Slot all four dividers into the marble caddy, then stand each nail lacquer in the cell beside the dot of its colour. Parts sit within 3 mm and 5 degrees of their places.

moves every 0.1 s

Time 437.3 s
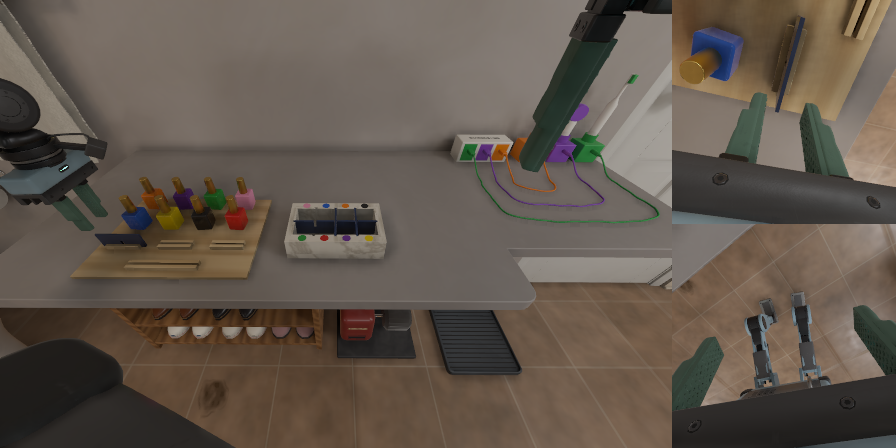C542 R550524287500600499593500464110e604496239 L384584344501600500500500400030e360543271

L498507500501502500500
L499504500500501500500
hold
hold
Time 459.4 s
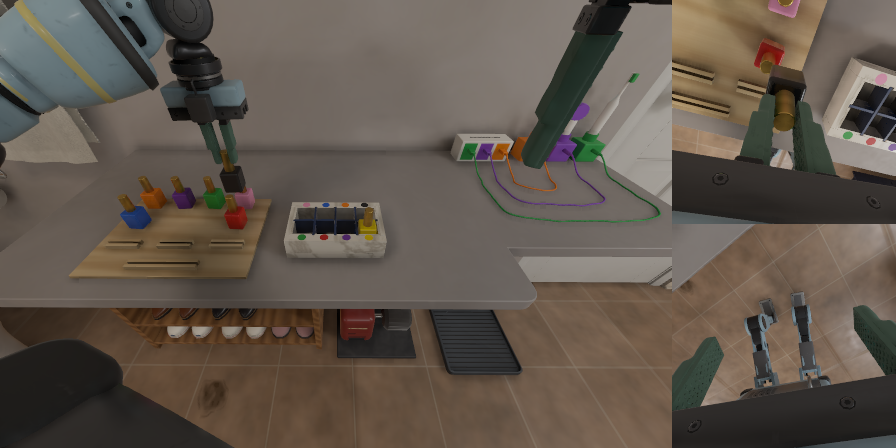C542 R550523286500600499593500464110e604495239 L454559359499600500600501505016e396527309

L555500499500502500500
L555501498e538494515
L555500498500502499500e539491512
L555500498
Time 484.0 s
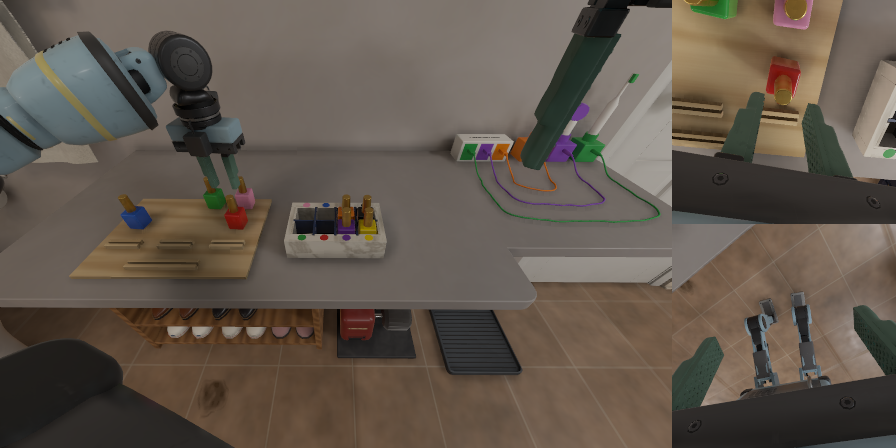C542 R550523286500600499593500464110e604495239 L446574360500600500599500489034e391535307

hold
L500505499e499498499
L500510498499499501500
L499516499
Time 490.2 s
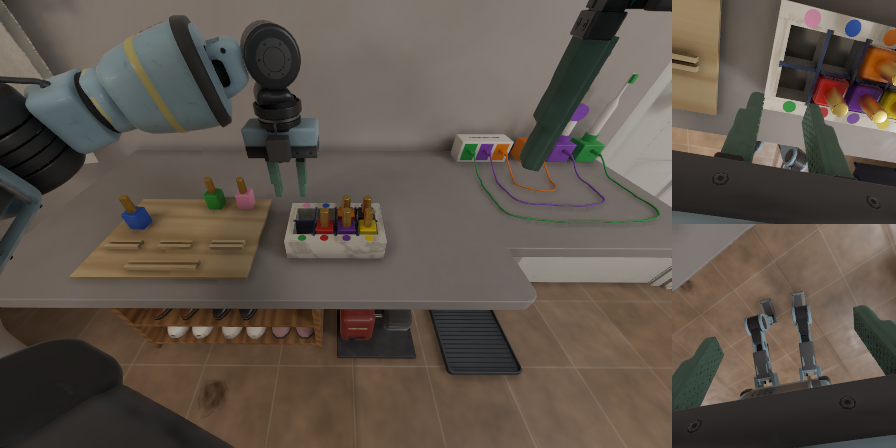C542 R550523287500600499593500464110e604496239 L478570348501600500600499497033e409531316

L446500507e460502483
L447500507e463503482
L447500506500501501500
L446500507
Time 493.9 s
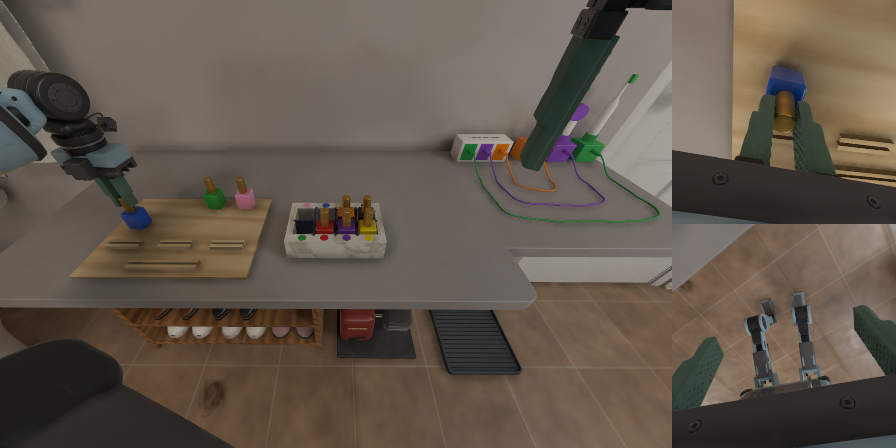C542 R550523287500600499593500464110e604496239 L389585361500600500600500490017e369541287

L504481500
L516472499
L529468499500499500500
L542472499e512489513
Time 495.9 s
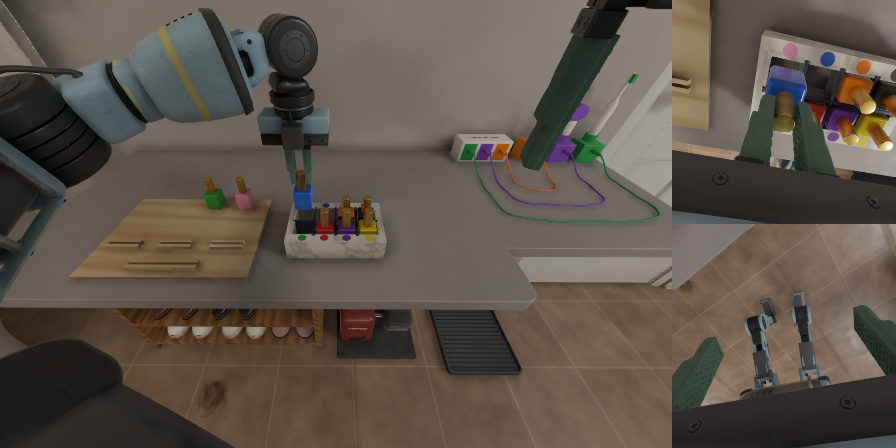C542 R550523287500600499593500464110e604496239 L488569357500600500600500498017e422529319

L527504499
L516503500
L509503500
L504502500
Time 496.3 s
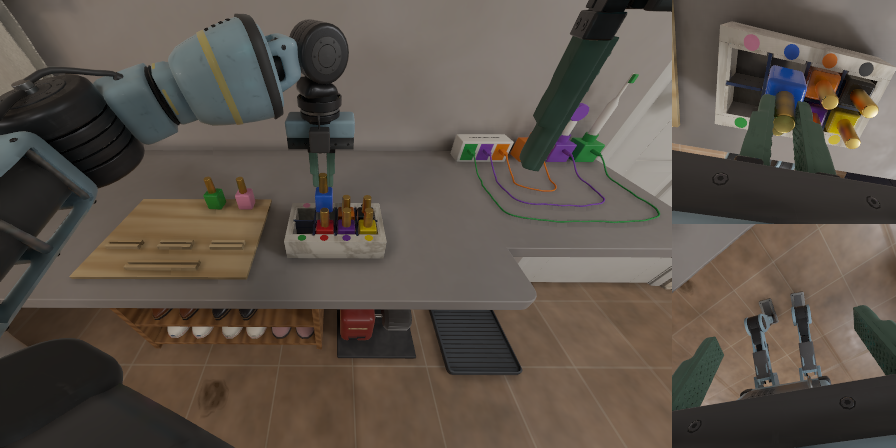C542 R550523287500600499593500464110e604496239 L496571357500600500600500498017e429529320

hold
hold
hold
L499503500
L499507500499499501500
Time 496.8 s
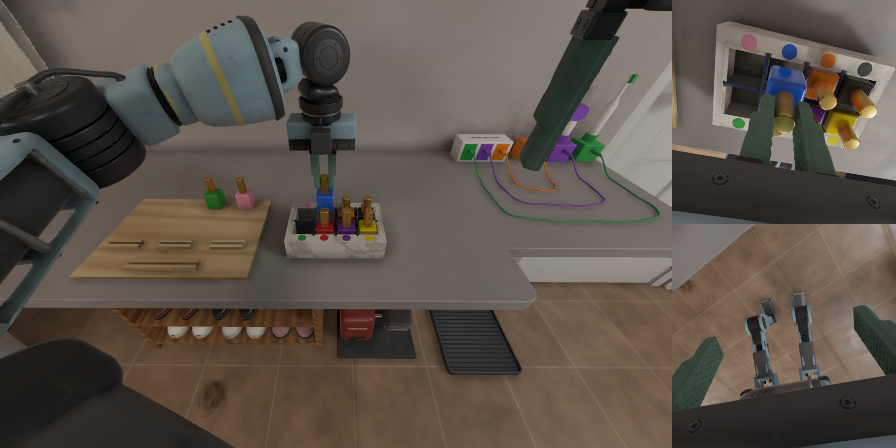C542 R550523287500600499593500464110e604496239 L497572357500600500600500498017e429530320

L500511500
L500514500
L500517500
L500518500
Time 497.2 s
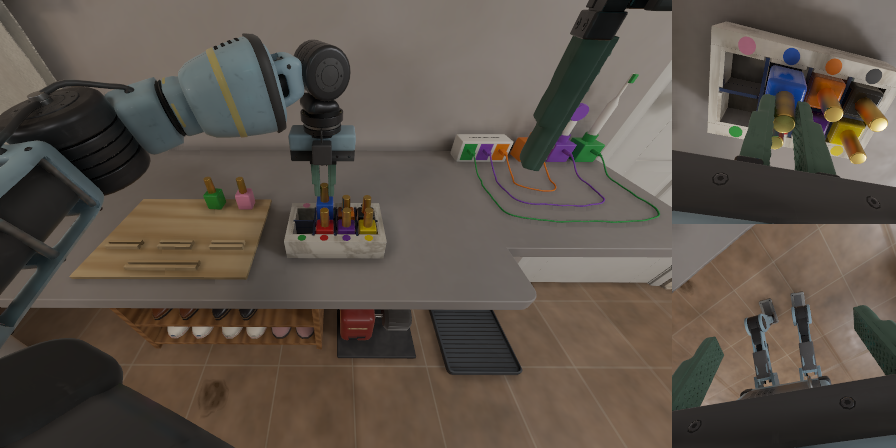C542 R550523287500600499593500464110e604496239 L496577357499600500600501499017e429533321

L500517500
L500513500
L500508500
L500505500
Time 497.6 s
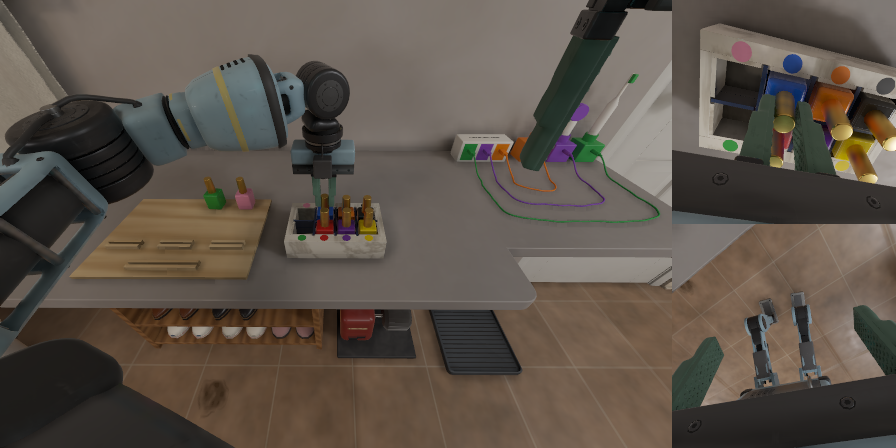C542 R550523287500600499593500464110e604496239 L496583357499600499600501499017e429536321

hold
hold
hold
L500500500500500500510
hold
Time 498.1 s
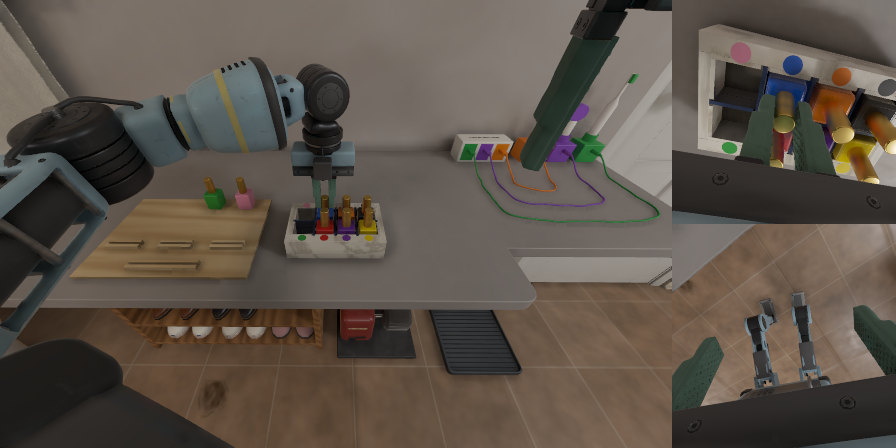C542 R550523287500600499593500464110e604496239 L496584357499600500600501499020e429536321

hold
hold
L500495500e499495499
L500487500e501489499
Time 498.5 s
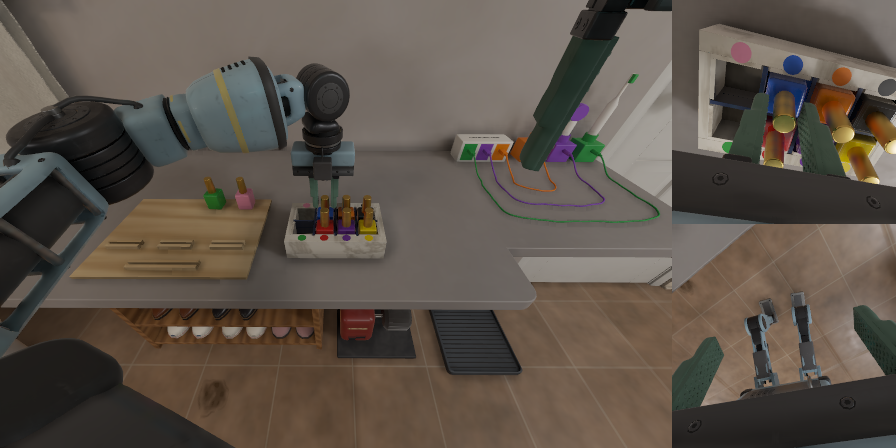C542 R550523287500600499593500464110e604496239 L496583357499600499600501499027e428535321

L498477500
L495470501
L484472505
L471482509500501500500
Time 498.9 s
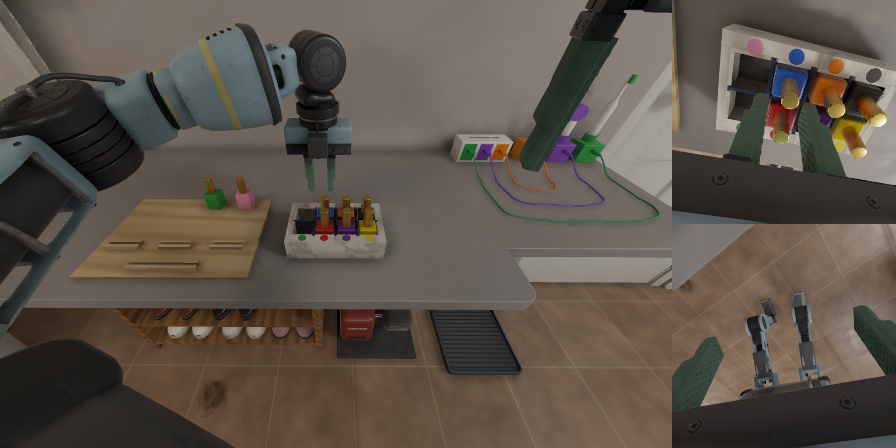C542 R550524287500600499593500464110e604496239 L495574357499600500600501499027e427530320

L459492512500501500507
L452498514
L449500515e467501492
L449500516500501500500e468500490
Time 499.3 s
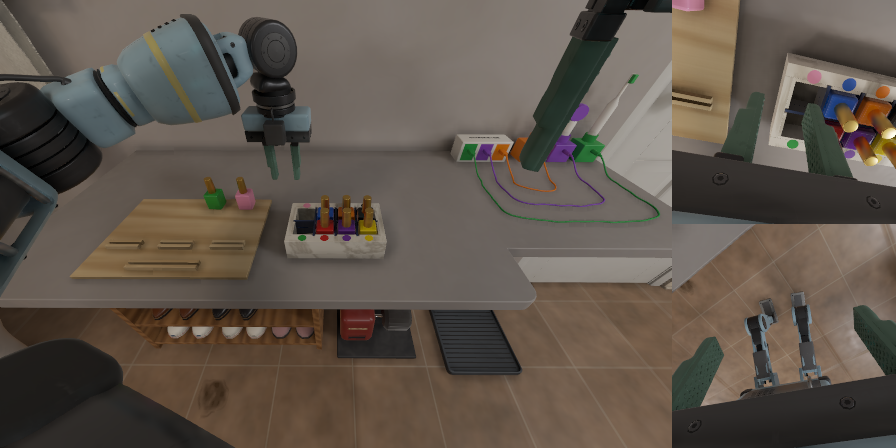C542 R550524287500600499593500464110e604496239 L477570363499600500600501498034e414530317

L449499516
L448500515
L448502515500500500500
L448502515
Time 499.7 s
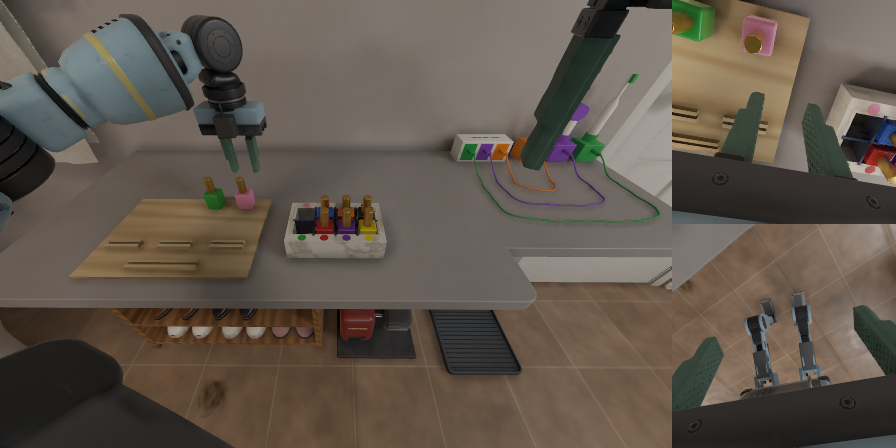C542 R550523287500600499593500464110e604496239 L452570370500600500600500497034e402532313

L451503515e482502491
L454504514e486500493
L461504512501501500500e488502494
L471506509e491503495
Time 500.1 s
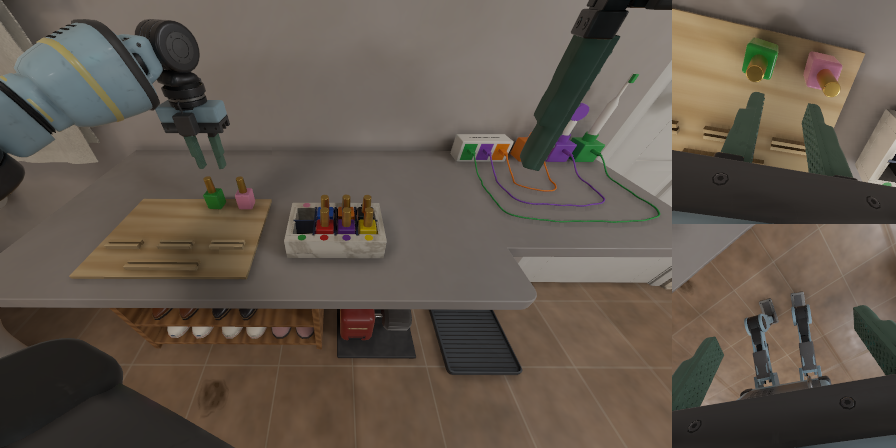C542 R550523287500600499593500464110e604496239 L433572376500600500600500496034e396533310

L482506506
L491506503
L496504501
hold
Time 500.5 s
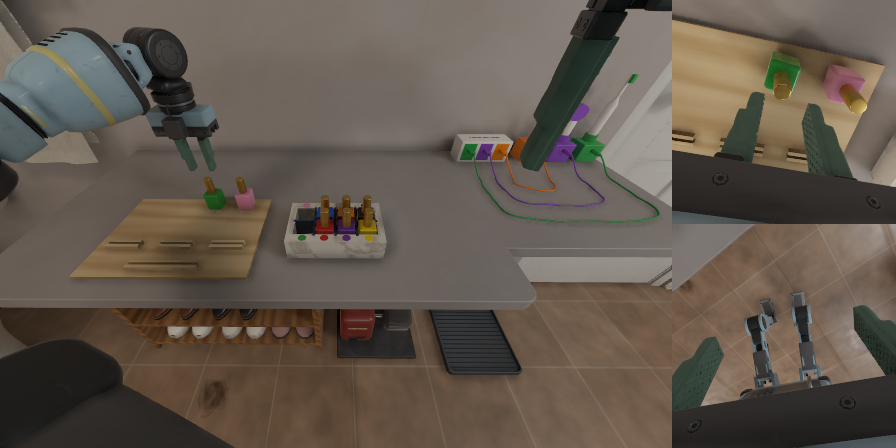C542 R550523287500600499593500464110e604496239 L427574378500600500600500496034e394534309

hold
hold
L500505501500502500500
L499510502499503500500
L498516502499503500500
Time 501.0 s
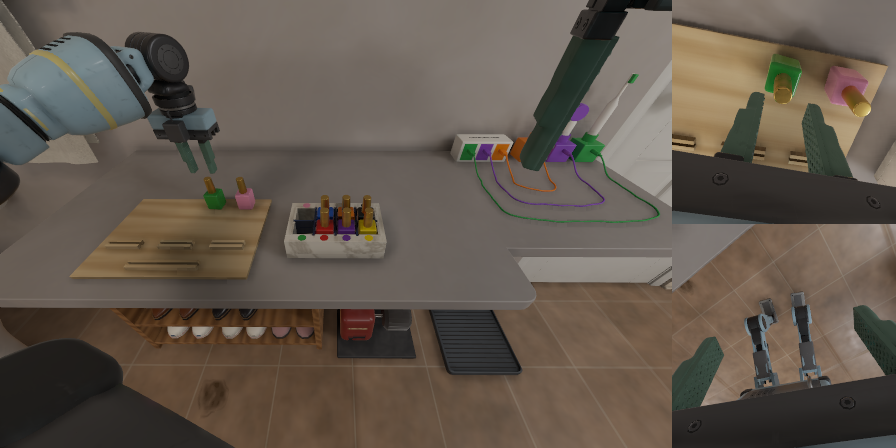C542 R550523287500600499593500464110e604496239 L427575378500600500600500494034e394535310

L499519501
L500519500
L500516500
L500511500
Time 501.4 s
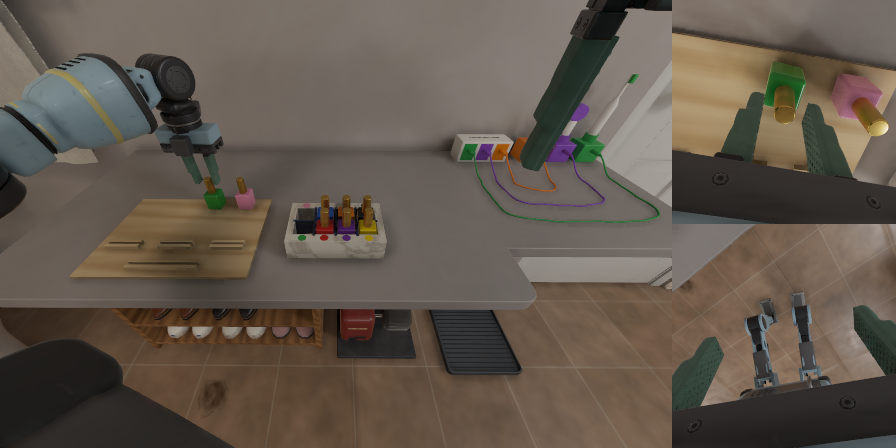C542 R550523287500600499593500464110e604496239 L427584379500600500600500492034e394538309

L500506500
hold
hold
L500500500500500501466
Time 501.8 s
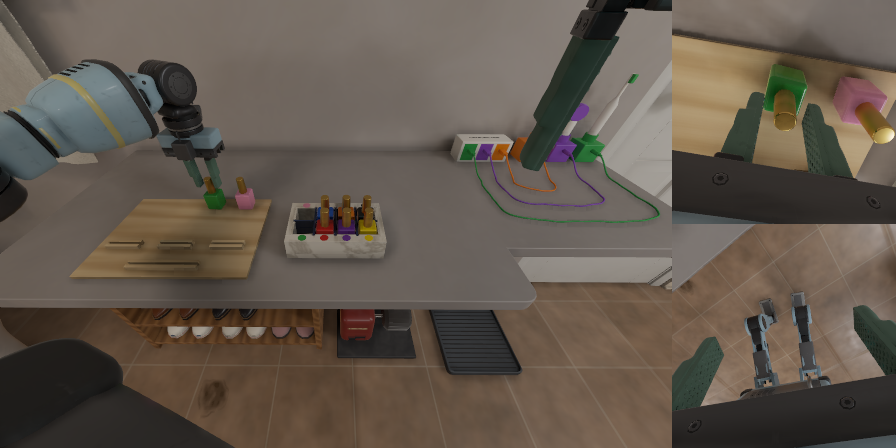C542 R550523287500600499593500464110e604496239 L427585379500600500600500492034e393538309

hold
hold
hold
L500499500
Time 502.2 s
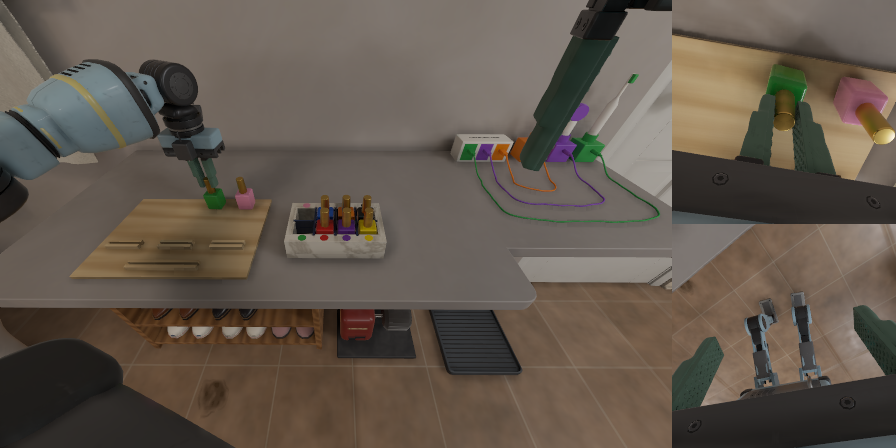C542 R550523287500600499593500464110e604496239 L427585379499600500600501492016e394538309

L501491500
L501481499
L504468498
L509458495500499499500e505483500
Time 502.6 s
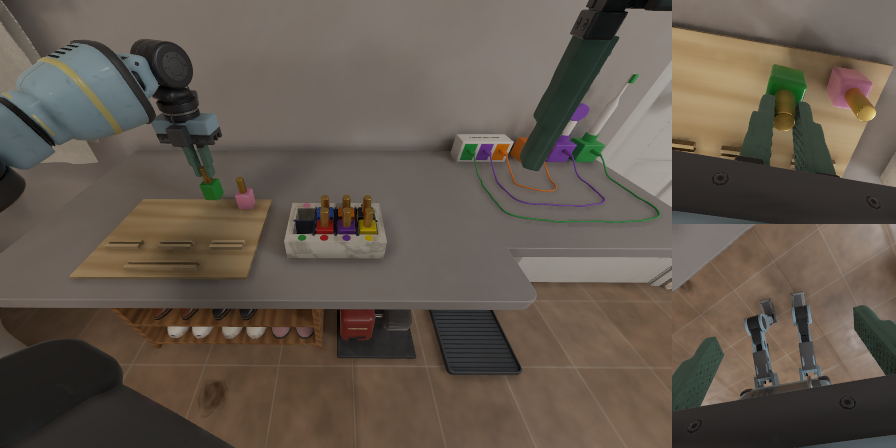C542 R550523287500600499593500464110e604496239 L428578378499600500600501492016e395536310

L519456490e507480501
L528462484500499500500e508483502
L538475479e507488501
L543487476500499500500
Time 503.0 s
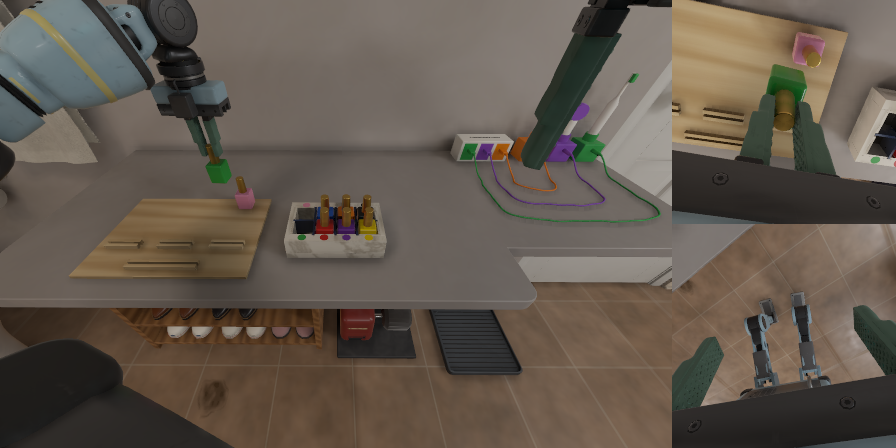C542 R550523286500600499593500464110e604495239 L441561371500600500600500494016e397528310

L546495475500499500500
L547499474
L548500474500499499500
L548500474499498499500
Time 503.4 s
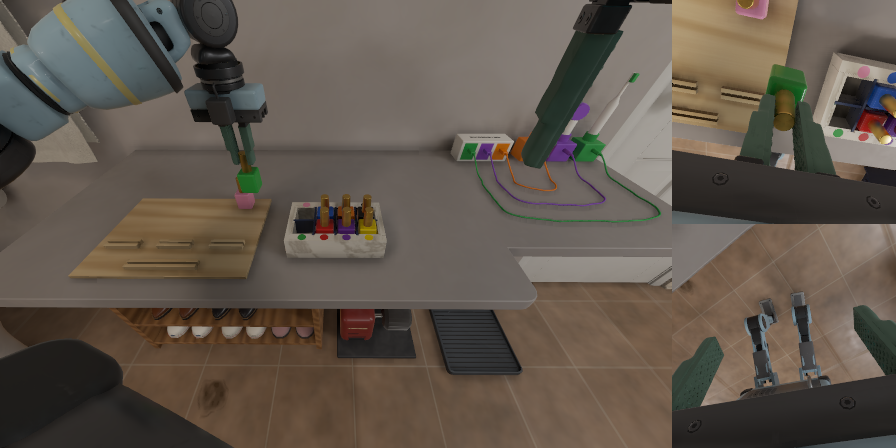C542 R550523286500600499593500464110e604495239 L461560359500600501600500496016e402528312

L547501474e521493508
L546503474500499500500
L543508477
L537515480500499500500
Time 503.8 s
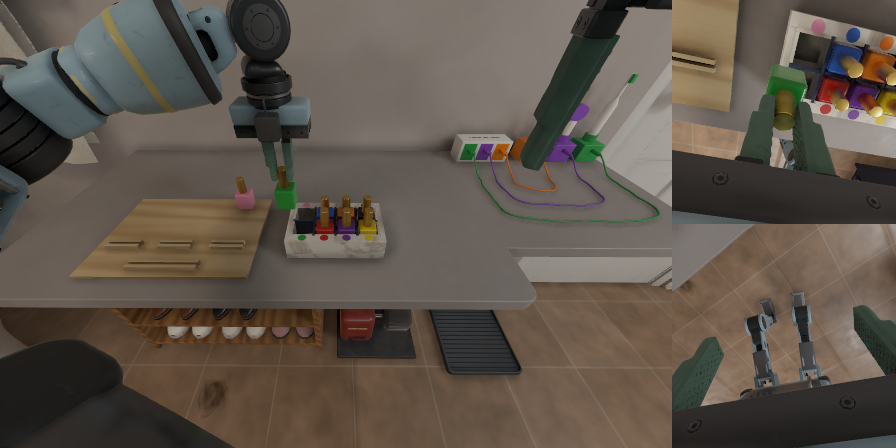C542 R550523287500600499593500464110e604496239 L480564349500600501600500497016e411526316

L525518487
L513518493
L504514497
L501509499
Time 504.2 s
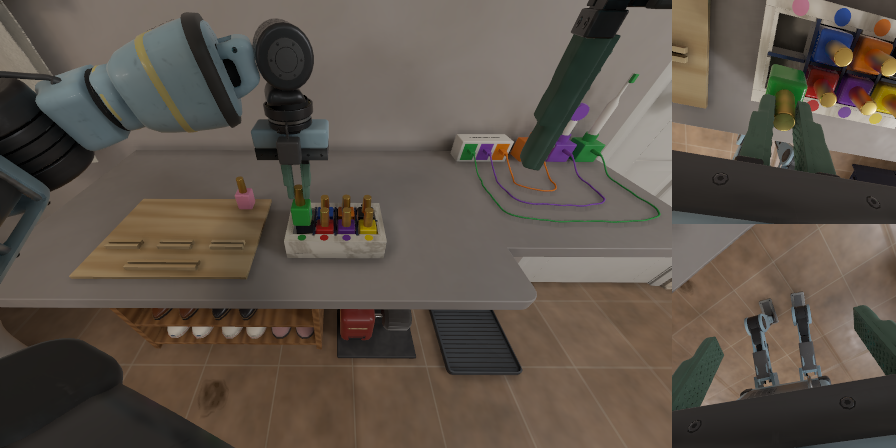C542 R550523287500600499593500464110e604496239 L485570346500600501600500498016e415529317

L500504500
hold
hold
L500503500500499501500
L500507501499499501500
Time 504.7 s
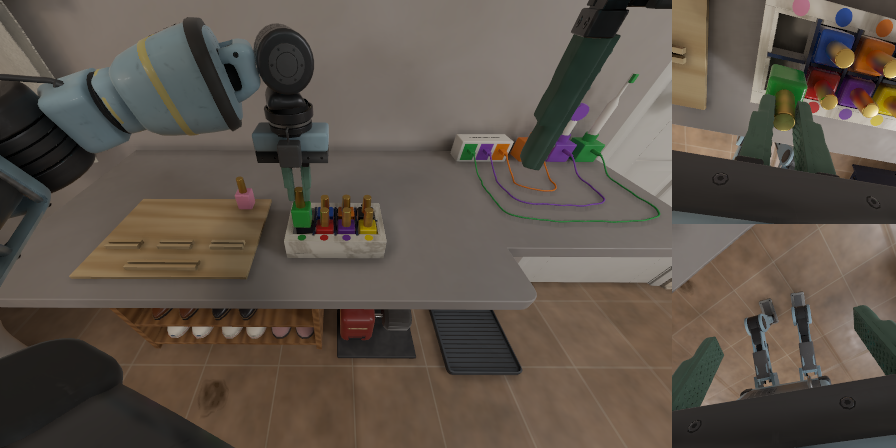C542 R550523287500600499593500464110e604496239 L485571346499600501600501498016e415530318

L500511501
L500514500
L500517500e498504500
L500518500
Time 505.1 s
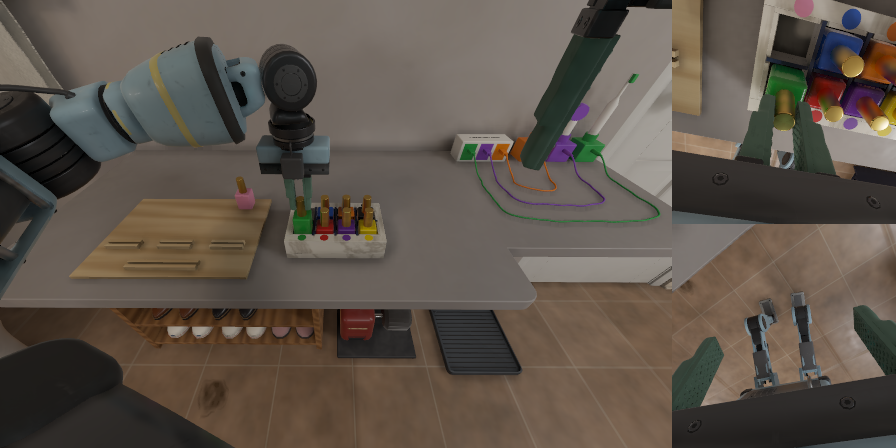C542 R550523287500600499593500464110e604496239 L485578346499600499600501499016e415532318

L500516500
L500513500
L500509500
L500505500
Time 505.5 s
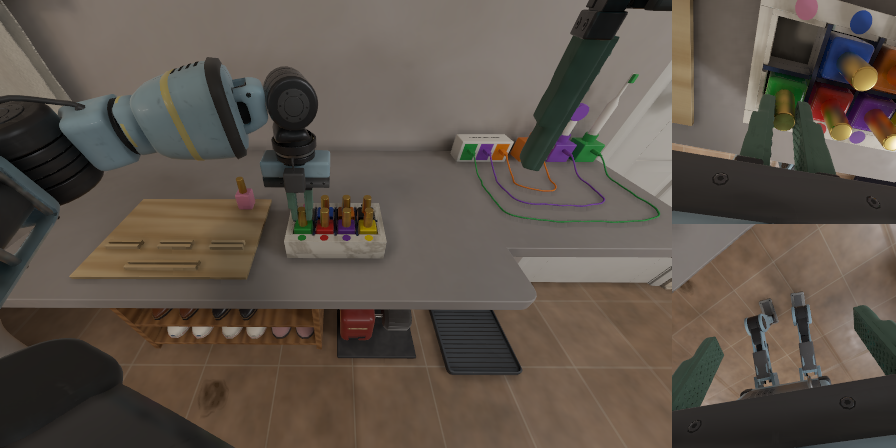C542 R550523287500600499593500464110e604496239 L485583346499600499600501499016e414535318

hold
hold
hold
L499502500500500500510
hold
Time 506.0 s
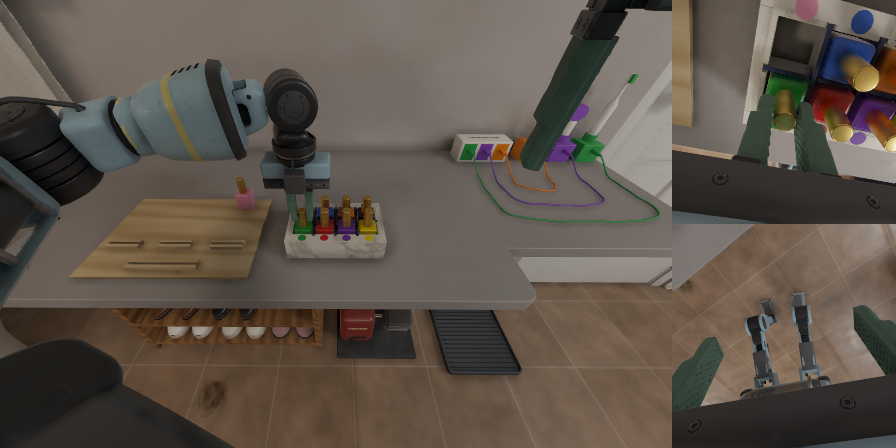C542 R550523287500600499593500464110e604496239 L485583346499600500600501499019e414535318

hold
hold
L501495500
L500486500
L498477502
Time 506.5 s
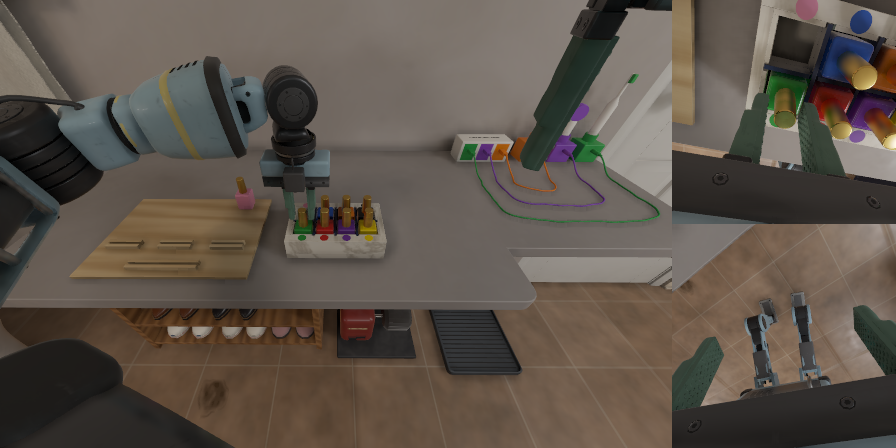C542 R550523287500600499593500464110e604496239 L485581346499600500600501499026e414534318

L495470504
L486471511
L473478522e489491495
L463488530500499500508e483495493
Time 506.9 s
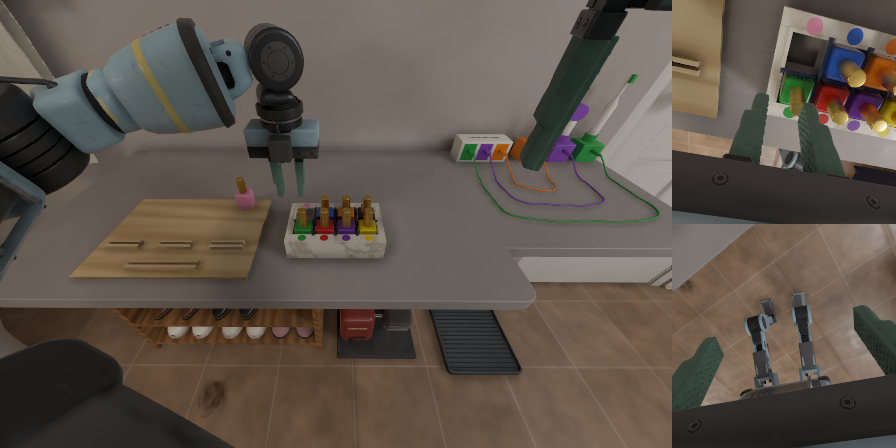C542 R550523287500600499593500464110e604496239 L479570351499600500600501499026e412530317

L459495533e484498494
L458500534
L458501534501500500500
L459504532501499500500
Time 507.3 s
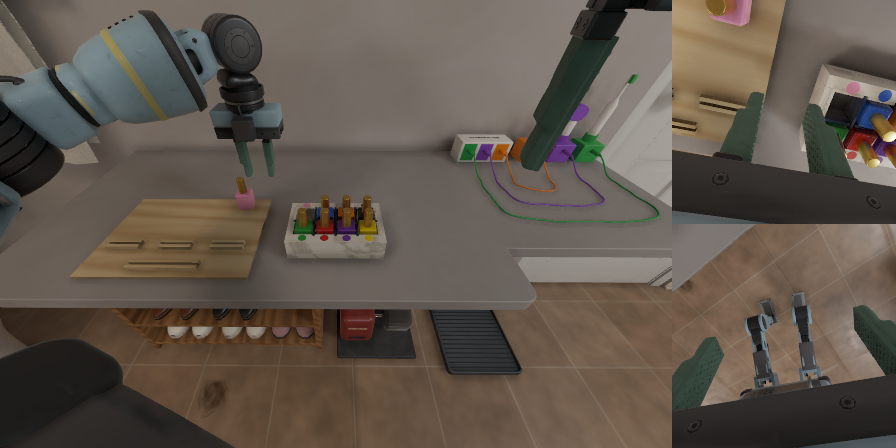C542 R550523287500600499593500464110e604496239 L462569366499600500600501499034e406530315

L462505531
L469507525
L478509518
L486509511
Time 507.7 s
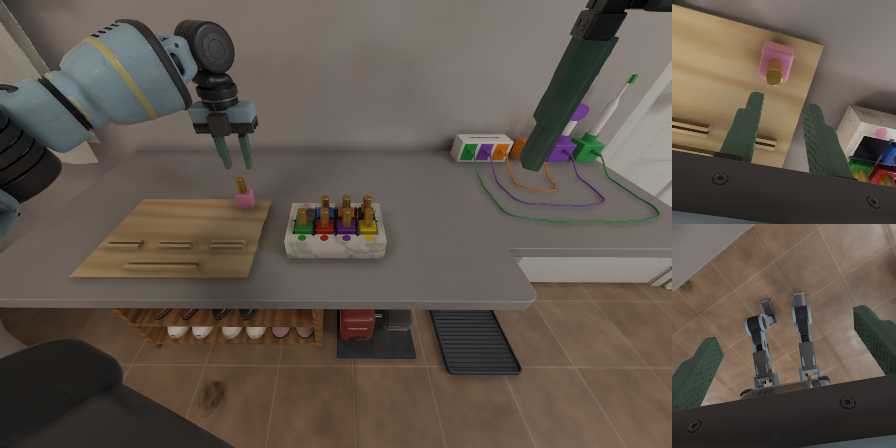C542 R550524287500600499593500464110e604496239 L448572376500600500600500500034e405532314

L493507506
L498505503
hold
hold
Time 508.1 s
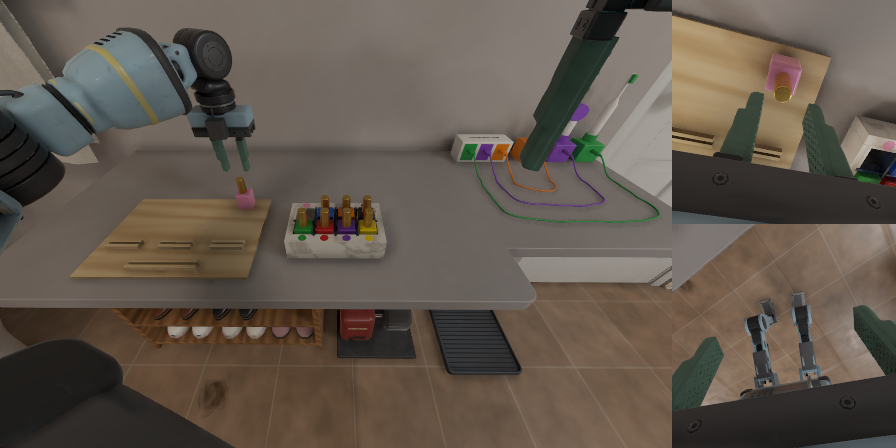C542 R550523287500600499593500464110e604496239 L446574378499600500600501500034e405534315

hold
L499505500500501499500
L498510500500502499500e497502499
L498516500e496504499
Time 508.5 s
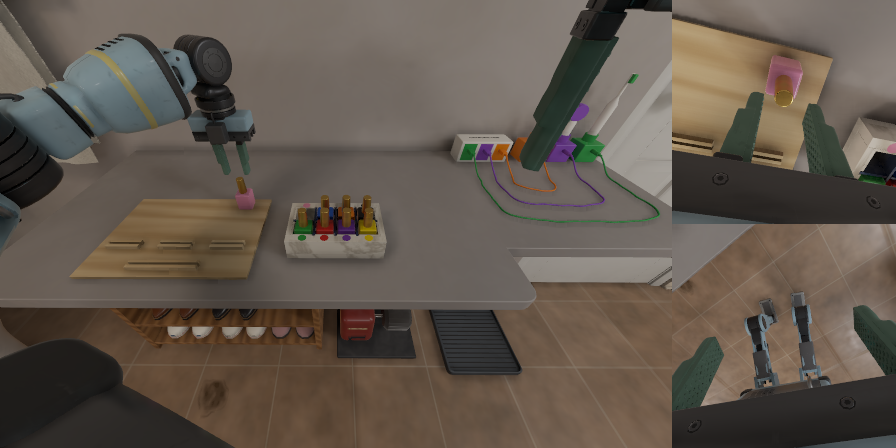C542 R550523287500600499593500464110e604496239 L446577378500600500600500499034e404534314

L499518501500501500500e497506499
L499519500500501500500e497506500
L500516500e499506501
L500511500
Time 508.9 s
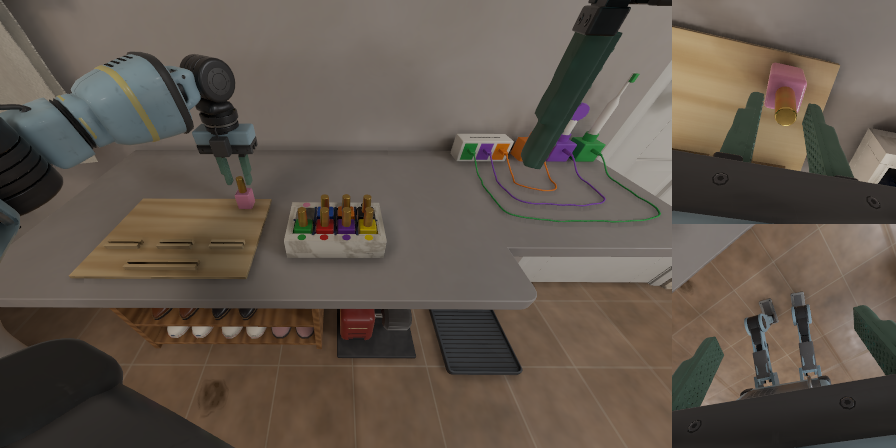C542 R550523286500600499593500464110e604496239 L446584378500600500600500498034e403536314

L501506500
L500503500
hold
hold
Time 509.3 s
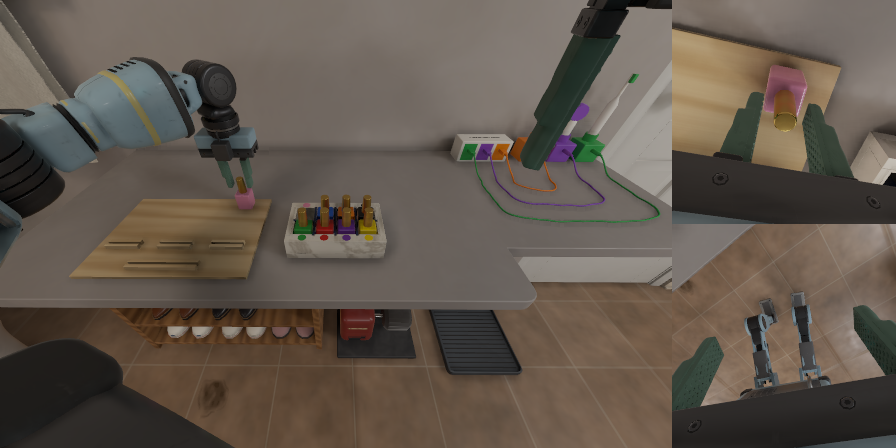C542 R550523287500600499593500464110e604496239 L446585378500600500600500498034e402537314

L500500500500500500466
hold
hold
hold
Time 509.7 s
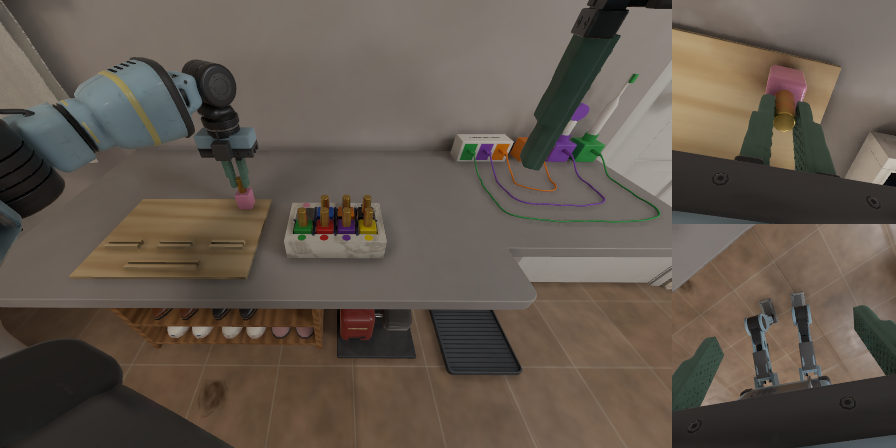C542 R550523287500600499593500464110e604496239 L446585378500600500600500498017e402537314

L500498500
L501491499
L504482498
L513473493
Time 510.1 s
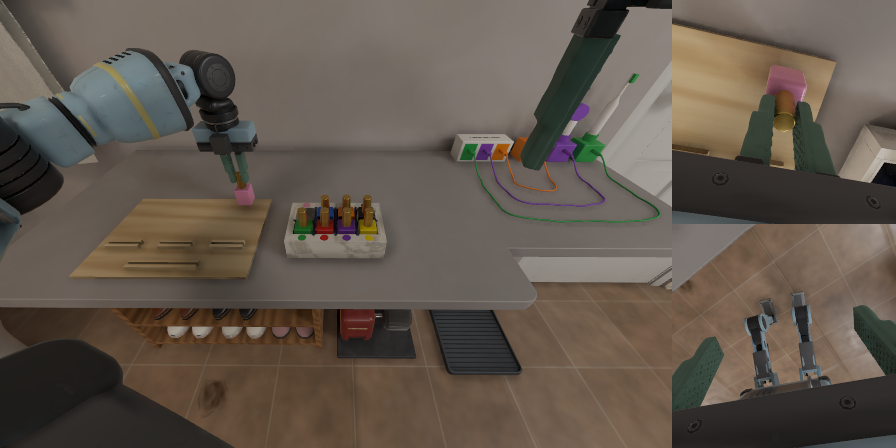C542 R550523287500600499593500464110e604496239 L447581378500600500600500498016e403536314

L524467488
L535472482
L543480477e513488503
L547488475e517491505
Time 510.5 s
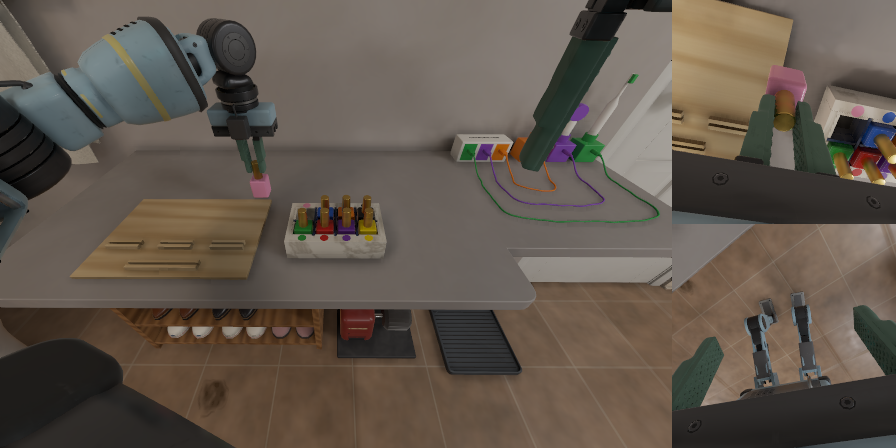C542 R550524287500600499593500464110e604496239 L460571371500600501600500498016e407531315

L547492476e520493506
L545497476e519496505
L542499478
L532503483
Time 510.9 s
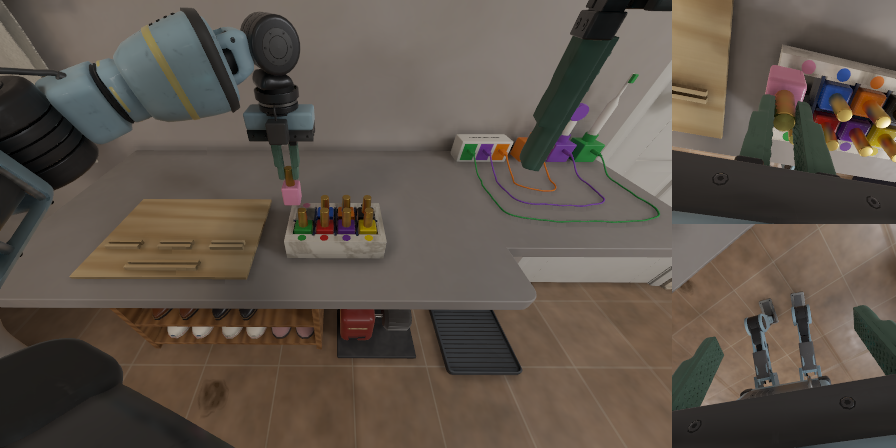C542 R550523287500600499593500464110e604496239 L481569360500600501600500498016e416529318

L522504488
L512505493
L506505497
L502504499
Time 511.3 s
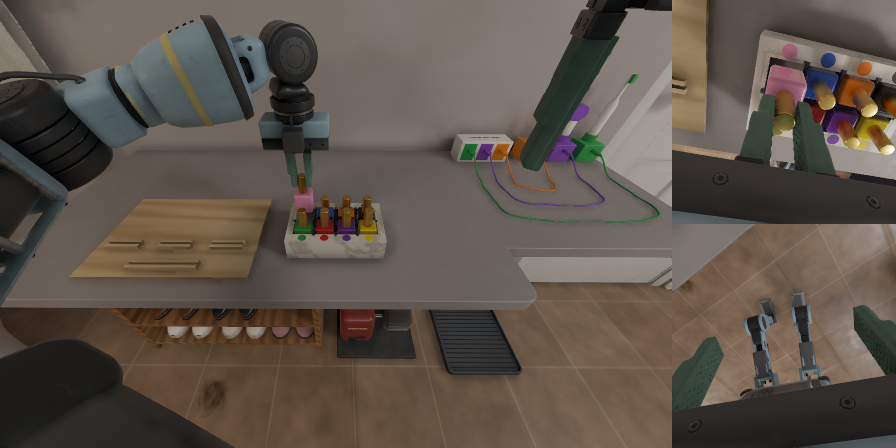C542 R550523287500600499593500464110e604496239 L486571357500600500600500498016e419530319

hold
hold
hold
L499503501500499501500
L499507501
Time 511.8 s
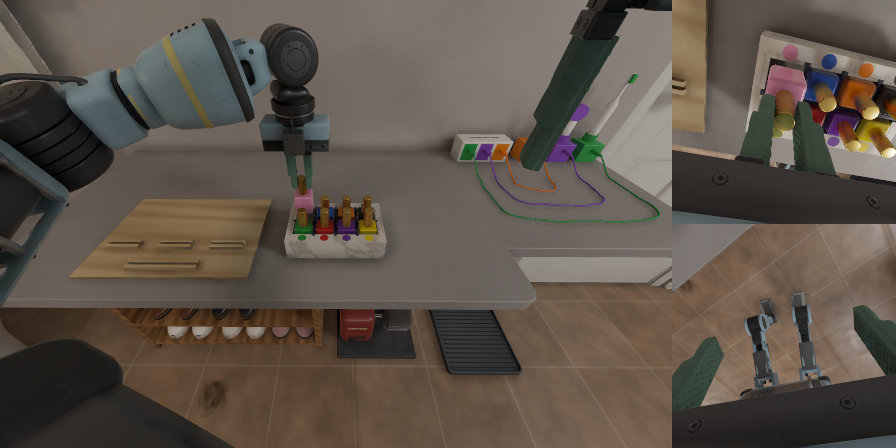C542 R550523287500600499593500464110e604496239 L485572357500600500600500499016e419530319

L500511500
L500514500
L500517500
L500518500
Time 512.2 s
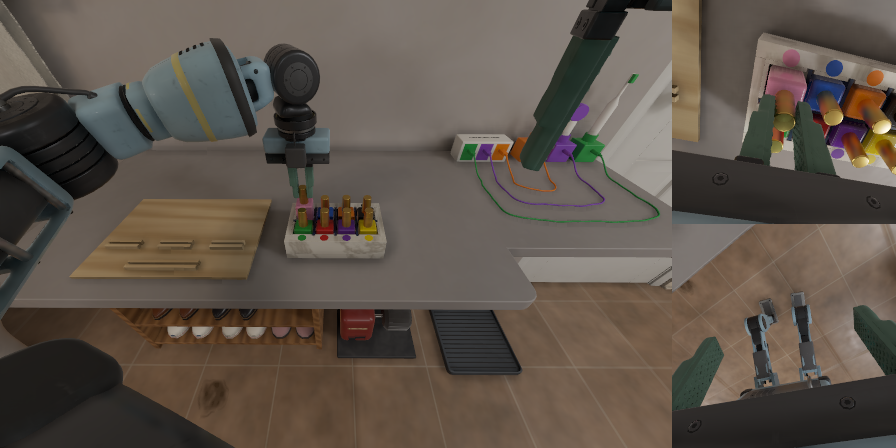C542 R550523287500600499593500464110e604496239 L486579357499600500600501499016e419533319

L500516500
L500513500e500503501
L500509500
L500505500
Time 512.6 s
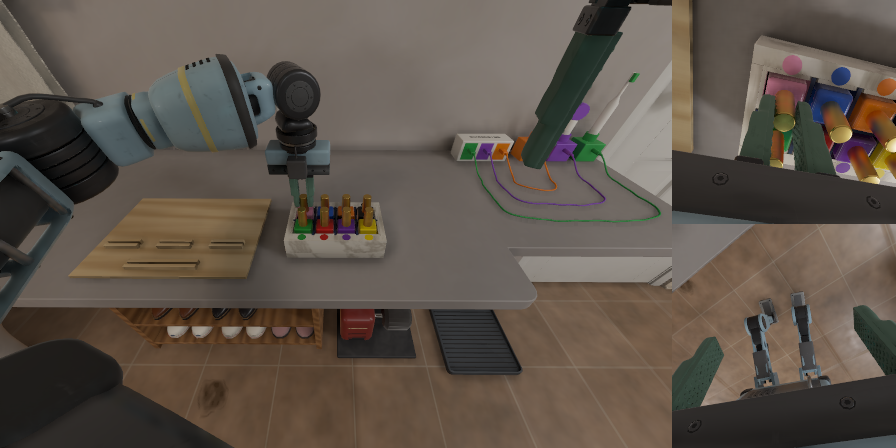C542 R550523286500600499593500464110e604495239 L485583357499600500600501499016e418535319

hold
hold
L500501500499500501510
hold
L500501500500500500500
